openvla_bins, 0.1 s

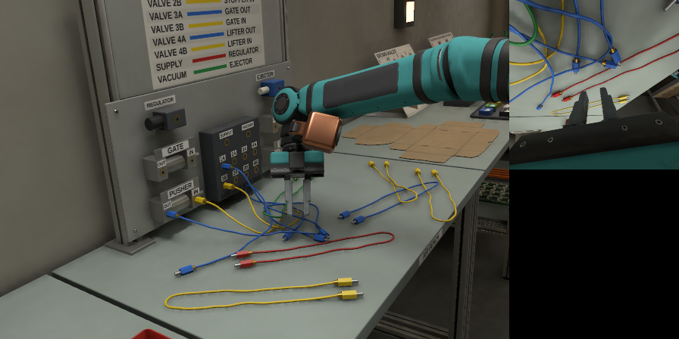R 90 84 1003, 0 97 -24, 99 -3 -12, 23. Camera 472, -7 -95 -31

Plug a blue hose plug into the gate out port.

136 130 132 129 122 126 53
